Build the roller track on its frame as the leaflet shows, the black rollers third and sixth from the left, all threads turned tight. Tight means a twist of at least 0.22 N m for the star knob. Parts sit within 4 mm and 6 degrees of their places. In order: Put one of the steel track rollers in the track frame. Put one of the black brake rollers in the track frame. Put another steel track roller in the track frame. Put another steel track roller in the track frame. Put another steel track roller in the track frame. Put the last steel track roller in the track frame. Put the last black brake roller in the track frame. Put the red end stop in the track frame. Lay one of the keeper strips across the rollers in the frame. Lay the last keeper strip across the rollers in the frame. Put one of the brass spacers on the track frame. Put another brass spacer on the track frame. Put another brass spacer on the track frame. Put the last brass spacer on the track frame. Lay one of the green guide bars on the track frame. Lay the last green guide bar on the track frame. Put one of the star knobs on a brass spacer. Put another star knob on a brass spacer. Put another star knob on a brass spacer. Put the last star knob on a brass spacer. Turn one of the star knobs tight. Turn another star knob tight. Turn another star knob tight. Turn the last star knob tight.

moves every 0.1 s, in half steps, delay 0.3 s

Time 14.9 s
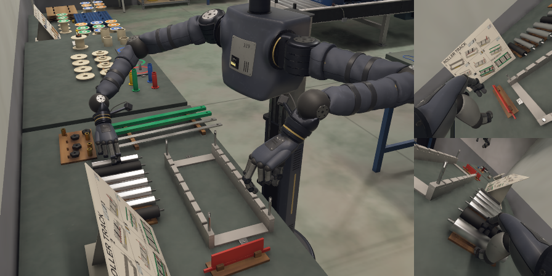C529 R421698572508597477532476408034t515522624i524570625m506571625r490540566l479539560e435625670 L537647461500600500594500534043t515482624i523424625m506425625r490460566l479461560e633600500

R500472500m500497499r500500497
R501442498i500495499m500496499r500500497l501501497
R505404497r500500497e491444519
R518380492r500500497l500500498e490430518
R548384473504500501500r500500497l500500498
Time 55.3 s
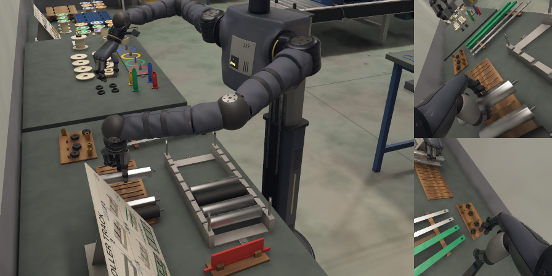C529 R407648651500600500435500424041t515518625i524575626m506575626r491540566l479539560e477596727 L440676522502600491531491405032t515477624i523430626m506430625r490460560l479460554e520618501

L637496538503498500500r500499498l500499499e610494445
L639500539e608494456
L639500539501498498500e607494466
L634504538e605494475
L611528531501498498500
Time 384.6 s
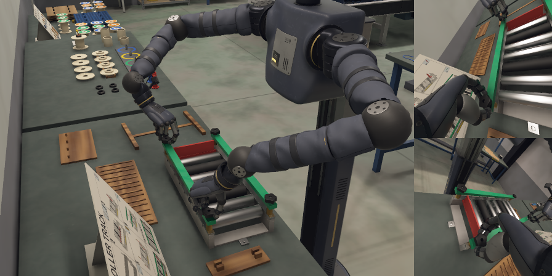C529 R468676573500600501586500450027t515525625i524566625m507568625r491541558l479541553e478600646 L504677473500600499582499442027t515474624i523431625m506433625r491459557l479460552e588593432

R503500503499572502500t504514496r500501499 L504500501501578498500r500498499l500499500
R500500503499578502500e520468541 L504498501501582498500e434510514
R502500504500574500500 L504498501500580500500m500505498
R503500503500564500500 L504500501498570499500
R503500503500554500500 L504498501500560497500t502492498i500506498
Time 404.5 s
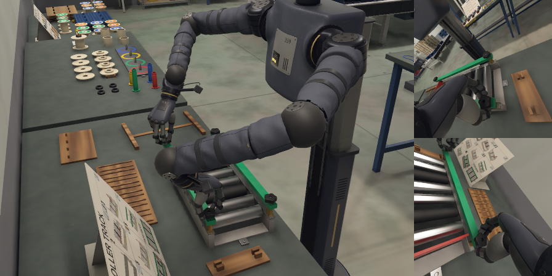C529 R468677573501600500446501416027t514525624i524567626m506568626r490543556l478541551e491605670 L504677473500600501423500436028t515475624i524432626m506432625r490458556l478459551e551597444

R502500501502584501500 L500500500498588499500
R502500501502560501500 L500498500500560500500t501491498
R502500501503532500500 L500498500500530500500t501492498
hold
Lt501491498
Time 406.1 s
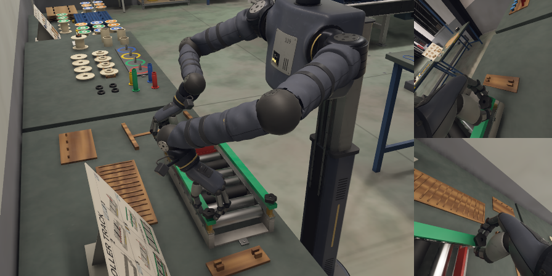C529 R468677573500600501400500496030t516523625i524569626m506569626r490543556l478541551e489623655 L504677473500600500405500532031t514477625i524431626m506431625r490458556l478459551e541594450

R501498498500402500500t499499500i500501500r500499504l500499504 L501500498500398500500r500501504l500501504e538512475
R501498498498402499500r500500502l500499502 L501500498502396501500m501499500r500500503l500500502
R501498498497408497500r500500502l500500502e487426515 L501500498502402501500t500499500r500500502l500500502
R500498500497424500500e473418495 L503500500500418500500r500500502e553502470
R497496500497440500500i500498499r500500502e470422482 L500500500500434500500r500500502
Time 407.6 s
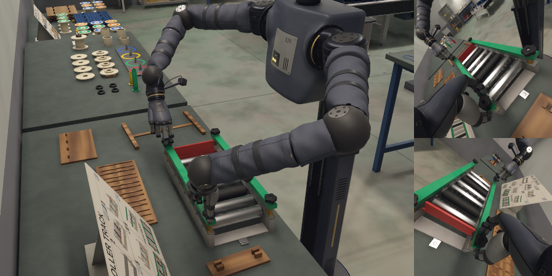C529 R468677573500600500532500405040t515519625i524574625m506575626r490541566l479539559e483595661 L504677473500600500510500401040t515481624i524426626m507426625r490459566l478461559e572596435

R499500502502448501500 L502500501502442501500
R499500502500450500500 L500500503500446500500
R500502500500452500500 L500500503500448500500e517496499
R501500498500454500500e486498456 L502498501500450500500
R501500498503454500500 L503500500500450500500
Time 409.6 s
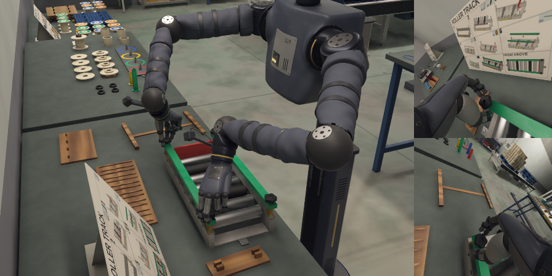C529 R468677573500600500529500596040t515519625i524574625m506575626r490541566l479539559e473593616 L504677473500600500531500595040t515481624i524426626m507426625r490459566l478461559e565609440

Rt500502499m500498499 Lt500499500i500502500
R503500500t500506499i500496500m500494499 L499500502t500495500i500506500m500504501
R503500500500502500500t500506500 L497500500501502498500i500506500
R502502501500506500500t500504500i500496500 L497500500501506498500t500495500i500507500m500505500
R502500501501510498500t500498500i500496500m501496500 L500500500500510500500t500496500i500507500m500506500
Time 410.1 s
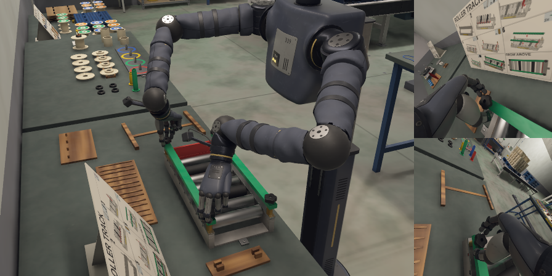C529 R468677573500600500528500596039t515520624i524574625m506574625r490541566l479539559e473593616 L504677473500600500530500596039t515480624i524427626m507426625r490459566l478461559e564609440

R502500501501524498500i500496501m501496501 L502500501500526500500t500501500i500502500m500506500
R500500500500544500500i500496500m500496500 L502500501500544500500t500499500i499503499m500501500
R500500500499568502500t500503500i500499500m499500500 L502500501500570500500t500493498i499506498m499502498r500500499
R500500500499588502500t501508499i499498499m500498499r500500498l500500499e501514530 L502500501502596501500t500487497i499508498m499503498r500500497l501500498e579458471
R500500500500596500500t501512498i499496499m500496498r500500497l500500497 L502500501502610501500t500485497i499509498m500505498
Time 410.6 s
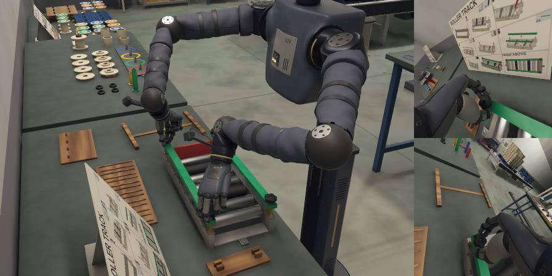C529 R468677573501600501541499591031t515521624i524568626m507567626r490541566l479539559e473595617 L504677473501600500543500590030t515477625i524433626m507432626r490459566l478461559e568607438

R499498502500598500500t502513497i499495498m500494497l501500497 L502500501502612501500r500500497l501500497
R500500503500588500500t501508499i500497499m500496498r500500497e505508555 L502500501502600501500r500500497e557460489
R500498503500570500500t502509498m500495498r500500497l501501498 L503500500502580501500t501487497l500500498
R502498501498558499500t502510498i499497499l500500498 L501500498500566500500r500500497l500500498
R502498501497554500500t503512498i499496499m499494498r500500497l500500498 L502500501501562498500e497470497
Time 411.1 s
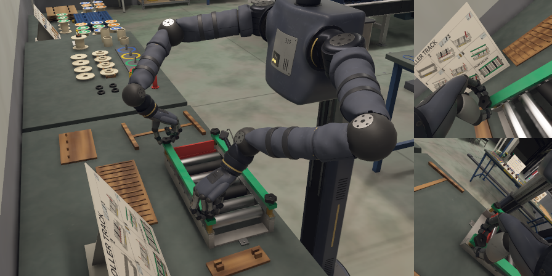C529 R468677573500600501592500538028t514524624i524567625m506567625r490541563l479539557e473599625 L504677473501600500595499530028t515475624i524433626m506432625r490459563l479461557e585599433

R502498501499548502500l500500498 L502500501503556500500r500499497l500499498
R502498501500544500500t503513498i500494499m500492498r500501497l500501498 L500500500502550501500t501489498l500499498
R502498501500540500500r500501497l500501498e508496536 L501500498499546502500t501491498i499507498m500504499r500499498l500499498
R502500501500540500500t503511498i499495499m500493498l500501498 L501500498500546500500r500499498l500499498
R500500503500540500500t503513497r500501498 L500500500500548500500t501490498e490516502
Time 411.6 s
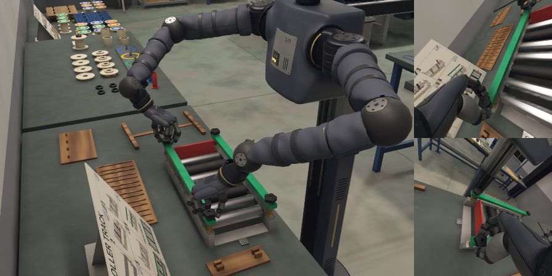C529 R468677573500600500598500482028t514524624i523567625m506567625r490540560l479540554e475600638 L504677473501600500594499467027t514475624i524433626m507432625r490459559l479460554e588590432

R500500503499548502500m499492497l500501499 L500500500500556500500t501489497i499508498r499499499l500499499
R503500503499560502500r500501499 L502500501500568500500t500487497i499509498m499505498r499499499
R503500503500566500500t503512497r500501499e521486555 L502500501500578500500t500487497
R500500503500578500500 L502500501500592500500
R500500503500590500500 L500500500500604500500t500489498i498508498m500504499
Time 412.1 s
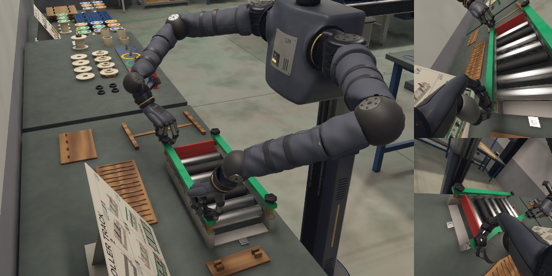C529 R468677573500600501583500444028t514524624i523567625m506567625r490542556l478541551e478599647 L504677473500600500570500429028t515475624i524433626m507432625r490458556l478459551e584591432

R503500503499580502500e520464544 L500500500500592500500t500488497i498509498
R503500503499560502500 L499500502500568500500t500487497m500505499
R503500503502550501500 L500500500500556500500
R503500503502546501500 L500500500498554499500
R503500503500544500500e505484507 L500500500498552499500
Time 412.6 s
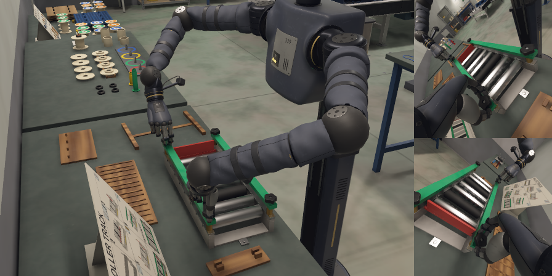C529 R468677573501600500525500403027t515525624i523567625m505567625r490543556l478542551e484594661 L504677473500600500495500400028t515476624i524433626m506432625r490457556l478458551e569597436

R506500502500544500500e514514520 L499498502499552502500t501488497i499508498m500504498
R506500502502544501500e519540527 L499500502499552502500t501486497e459494520
R504500501502546501500e523552528 L502500501498552499500
R504500501500550503500e526562522 L500500500497554500500t500486497
R504500501502564501500e525574514 L502500501499574502500
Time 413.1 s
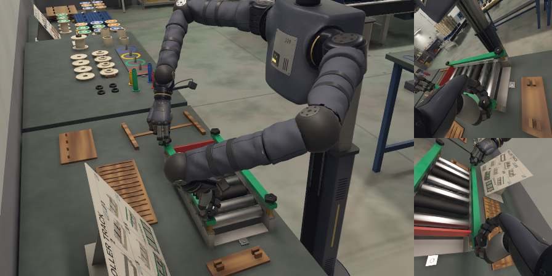C529 R468677573501600500481501402027t515525624i523567625m505567625r490543556l478542551e485590664 L504677473500600501447501415028t515476624i524433626m506433625r490457556l478458551e557599440

R503500503502582501500 L502500501499594502500
R503500503500594503500 L502500501500606500500
R504500501500600503500t501511497i499493498 L502500501498610499500e461484527
R503500500502588501500 L502500501497594500500
R503500500502566501500e482534447 L502500501499572502500
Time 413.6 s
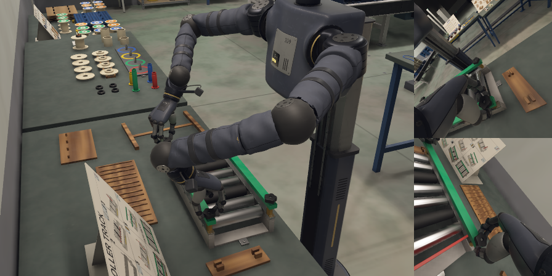C529 R468677573501600501431501427027t515525624i524568625m505568625r490543556l478542551e491606668 L504677473500600501407500464028t515476624i524433626m506433625r490457556l478458551e546597447

R504498501502538501500 L502498501500542500500
R504498501502514501500 Lt499486497
Lt498488497m500503499
Lt498490498i499507498m501502499
Rt500510498i499495499m500493498 Lt499492498i499506498
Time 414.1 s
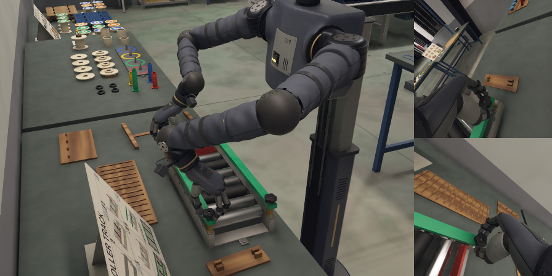C529 R468677573500600499401500487027t515525624i524567625m505567625r490543556l478542551e488617657 L504677473501600501407500537028t515476624i524433626m506433625r490457556l478458551e540594451

Rt500504499i500498499m500497499 Lt500497500i500502500m500501500
R503496500503496500500t500499500i500501500m500501500 L503498503499496502500t501500500i500499500m499500500
R503496500503486500500t500498500i500502500m500502500 L503498503499488502500t501502500i500498500m499498500
R503498500500474500500t500497500i500503500m500503500 L503498503500478500500t500503500i500497500m500497500
R503498500500456500500t500496500i500503500m500503500 L503500500500458500500t500504500i500496500m500496500
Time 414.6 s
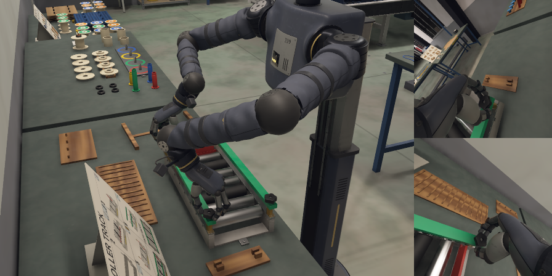C529 R468677573500600500401500489028t515525624i524568625m505568626r490543556l478542551e487617657 L504677473501600500407500537029t514477625i524433626m507432625r490457556l478458551e540594451

R502500501500438500500t500497500i500503500 L503500500500436500500t500504500i500493500m500496500r500500503l501502502e514508491
R500500500500420500500m500503500r500499502l500499501 L501500498502416501500t500502500i499495500m500497500r500501504l500501503
R500500500500408500500i500502500r500499504l500499504e511446545 L498500499502402501500i499498499r500502507l501502506
R502500501498412499500r500498507l501497504 L500500500500406500500t500499500
R500498500498422499500t500499500r500499506l501499505e495446512 L501500498500418500500r500500504l500500503e539504473
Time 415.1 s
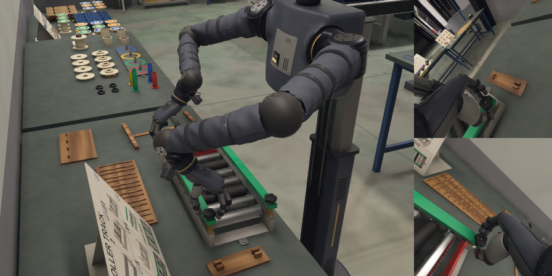C529 R468677573500600501409501458036t515521624i524572625m505572626r490543556l478542551e489613663 L504677474500600500400500506038t515481625i524428626m506428625r490458556l478459551e542595450

R500498500498430499500m501500499 L501500498502424501500r500500502l500500502
R497498500497436500500r500500502l500500503 L500500500502430501500r500500502l500500502
R497498500497442500500m501500500r500500502 L500500500500436500500
R497498500500444500500r500500502l500500502 L500500500500440500500r500500501e543496479
R500500500500442500500r500500502e484494478 L500500500502438501500
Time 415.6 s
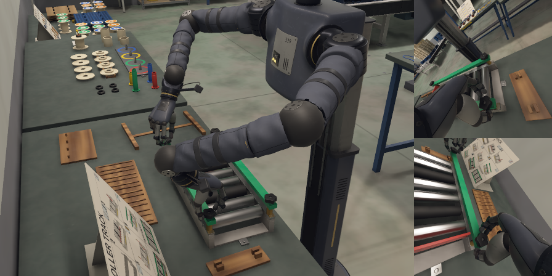C529 R469677573500600502463502407039t515520624i524574625m506574625r490541563l479540557e489599669 L504677473500600500428500431040t515481625i523426625m506426625r490459564l478460558e552598443

R500500500500436500500 L501498498502432501500r500501501
R501498498498432499500 L503500500500428500500
R503498500500424497500e479518457 L503500500499418502500e571488477
R501500498500412500500 L500500500499404502500
R500500497500414500500 L500500500502406501500
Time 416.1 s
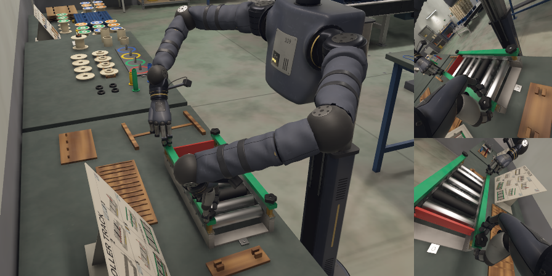C529 R468677573499600501518501402040t515519624i524574625m507574625r490540566l478540559e485596664 L504677473500600500481500402040t515481625i523426625m506426625r490459566l478461559e566598437

R501500498501428498500 L500500500502420501500e552476489
R500500500500438500500 L501500498499432502500
R499500502500442500500e483498450 L500498500499438502500
R500502503500448500500 L502500504500444500500
R500500500502452501500 L502500504502448501500e520498499
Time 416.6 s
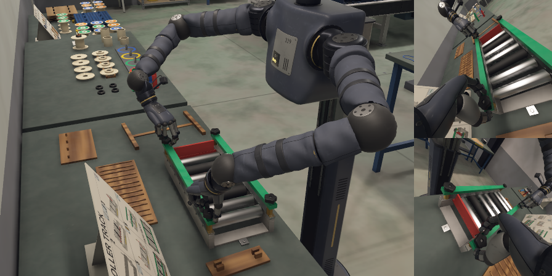C529 R468677573500600500579500439040t515519624i524574625m507574625r490540566l478540559e479601650 L504677473501600500558499418040t515481625i523426625m506426625r490460566l478460559e583593433

R500500500502454501500 L502500501502448501500e527518500
R500498500500454500500 L501500498500448500500
R500500500501450498500 L498500499498442499500e516536503
R500500500503442500500 L497498500500436500500e514544505
R500500500502438501500 L498500499500430500500
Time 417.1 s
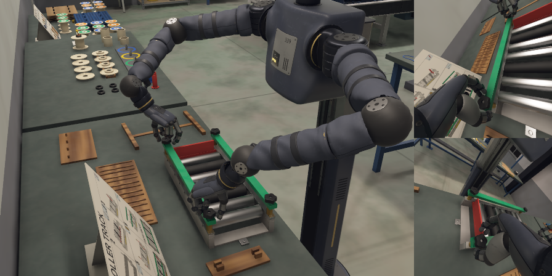C529 R468677573500600500599500484040t515519624i524574625m507574625r490540566l478540559e476601638 L504677474500600500591500458040t515481625i523426625m506426625r490460566l478460559e589592432

R500500500500426500500e494488452 L500500497499418502500
R500500500500412500500 L498498499499402502500
R498500499500406500500 L499498502499394502500
R500502500500404500500e496480456 L499500502498392499500
R500500500500414500500 L499500502498406499500
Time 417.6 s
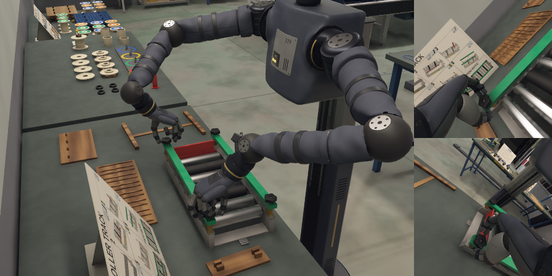C529 R468677573500600500592500540040t515519624i524574625m507574625r490540566l478540559e474600626 L504677473501600500598499520040t515481625i523426625m506426625r490460566l478460559e590601433

R500498500503432500500 L499500502498428499500e435532526
R503498500503460500500 L502502501498458499500
R503500500500484500500 L502502501498484499500
L502500501
R500500500 L502500501500500497500
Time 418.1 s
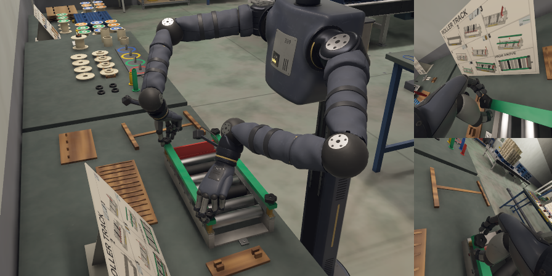C529 R468677573500600500534499594040t515519624i524574625m507574625r490540566l478540559e473595617 L504677473499600500547500588040t515481625i523426625m506426625r490460566l478460559e573614439

hold
Rt500501500i500499500m500498500 Lt500497500i500501500m500502500
R500500500500502500500t500504500i500496500m500495500 L498500499t500494500i500504500m500505500
R497500500m500495500 L498500499500502500500
R497500500500506500500t500504500i500496500m500495500 L498500499500506500500t500495500i500504500m500505500
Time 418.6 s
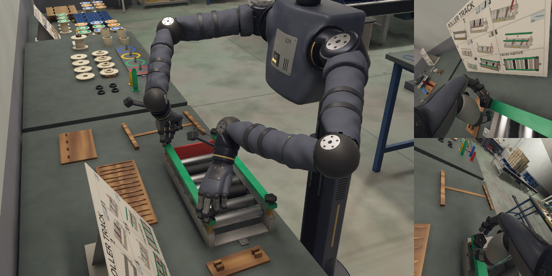C529 R468677573500600501528499596040t515519624i524574625m507574625r490540566l478540559e473595616 L504677473500600500541500591040t515481625i523426625m506426625r490460566l478460559e570615440

R500500500500512500500t500503500i500496500m500495500 L500500500500512500500t500498500i500504500m500505500
R500500500500528500500t500498500i500496500m500499499 L500500500500528500500t500500499i500504500m500502500
R500500500500546500500i500496500m500500499 L500500500500546500500t500497499i501500500
R500500500499570502500t501503500i499499500m500497499 L500500500500572500500t500491498i500501499m500503498r500499499l501500499
R500500500499590502500t501509499i499497499m499494499r500500498l501500498e502514531 L500500500502596501500t500486497i499503499m500505498r500500497l501500497e576450474
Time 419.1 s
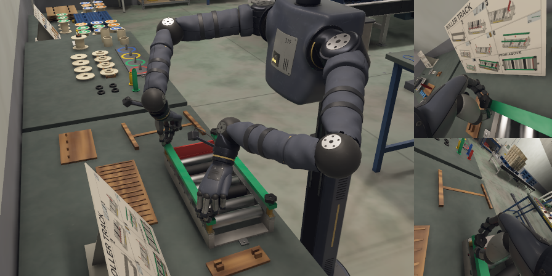C529 R468677573500600501532499595031t515523624i524569625m507568626r490540566l478540559e473595616 L504677473500600500545500589030t515476625i523430625m506432626r490460566l478460559e571614439

R500500500500596500500t501513498i499496499m499493499r500500497 L501500498502604501500t500485497i499505499m500506498
R500500500500592500500i499495499m499493498l501500497 L501500498502602501500r500500497
R500500500500582500500t501509498i500496499m500494498r500500497e505508552 L501500498502592501500t499487497m500507498r500500497l501500498e540454490
R500500500498570499500r500500497l500500498 L500500500502576501500l501499498
R500500500498560499500m500494498l500500498 L500500500500564500500r500500497l500500498
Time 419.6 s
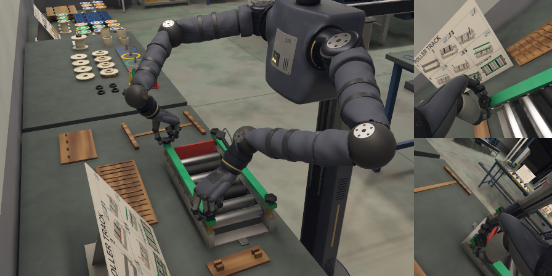C529 R468677573500600501585500553028t515524624i523567625m506567625r490540564l479540558e473600623 L504677473501600500592499538028t516474624i523431625m506432625r490460564l479460557e586604434

R500500500499554502500r500500497l500500498 L500500500501560498500t499491498i500504499m500506498r500500497l500500498e490470496
R500500500499552502500l500501498 L500500500503558500500t499492498i500503499l500500498e479466497
R499498502500548500500e510494543 L498500499502554501500r500499497l500499498
R499498502500546500500r500501497l500501498 L498498499500550500500l500499498
R500500500500546500500 L500498500500550500500t499491498
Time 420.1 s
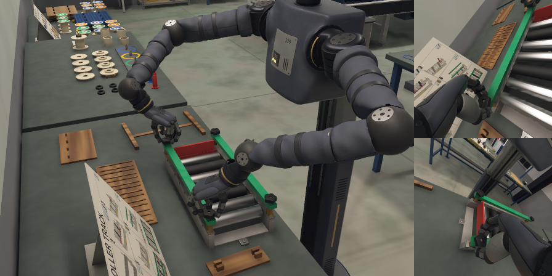C529 R468677573500600501600500491028t515524624i524567625m506567625r491540560l479540554e475602636 L504677473501600500595499469027t515474624i524431625m506431625r490460560l479460554e591595432

R500500500499550502500t501510498i499496499m500492497l500501498 L500500500500556500500t499489498i499504500m500507498r500499499l500499499
R499500502499562502500t501508499i499497500m500493498r499501499e518492553 L500500500500570500500t499488497i499505499
R499500502500572500500t500509498i499497499 L500498500500580500500r500498499
R499500502500580500500t501510498i499496499r499502499 L499500502500590500500m500508497e436516513
R499500502499590502500t501512498i499495499m499491497 L499500502500600500500t498490497i500504499m500507497
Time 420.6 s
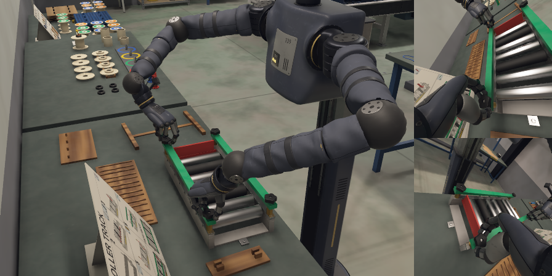C529 R468677573500600501585500448028t515524624i524567625m506567625r491541557l478541552e478601647 L504677473501600500569499428028t516474624i524431625m506431625r490459557l478459551e585593432

R499500502499586502500t501512497e522468548 L499498502500594500500t499491498m500506498
R500500503499568502500 L500498503501574498500t499489497m500507498e433506521
R500500503500556500500 L500498500501560498500t499487497
R499500502500552500500t500510498m500492497 L500498500500558500500
R500500503500552500500t500509498i500496499e508496512 L502498501497558500500
